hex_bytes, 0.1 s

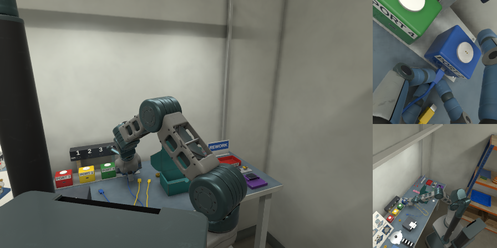R -271 511 942, -14 80 58, 94 -7 32, 5, tips 0 -12 156, 94 0 157, 0 13 158, -23 0 157. Base. Camera 543, 0 27 96, 100 0 0

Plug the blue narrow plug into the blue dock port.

800800800800800800FFF800800800800800800800800800800800800800800800
